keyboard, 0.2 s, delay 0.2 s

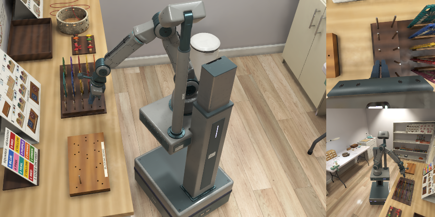R -311 1385 1396, -33 94 -6, -19 0 98, 4. Base. Camera 1458, 3 71 70, 100 -4 0

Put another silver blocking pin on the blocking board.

> d3 r24 s19 x4
